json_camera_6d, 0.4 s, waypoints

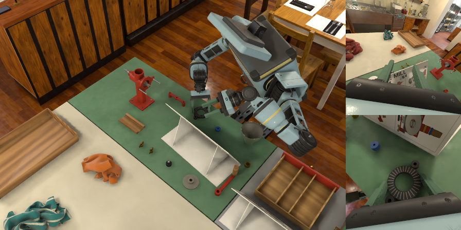R 169 -28 1968, 6 98 16, -100 7 -6, 87. L 152 -21 1503, -91 35 23, -14 -77 62, 50. Base. Camera 1501, 0 -65 -76
{"right": {"position": [0.169, -0.028, 1.968], "rotation": [0.073, 0.159, -0.984, -0.995, 0.074, -0.062], "gripper": 0.087}, "left": {"position": [0.152, -0.021, 1.503], "rotation": [-0.392, -0.536, -0.747, -0.139, -0.768, 0.625], "gripper": 0.050}, "base": [0.000, 0.000, 0.000]}

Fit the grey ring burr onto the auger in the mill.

{"right": {"position": [0.151, -0.070, 1.923], "rotation": [0.132, 0.230, -0.964, -0.989, 0.097, -0.112], "gripper": 0.077}, "left": {"position": [0.152, -0.021, 1.503], "rotation": [-0.392, -0.536, -0.747, -0.139, -0.768, 0.625], "gripper": 0.050}, "base": [0.000, 0.000, 0.000]}
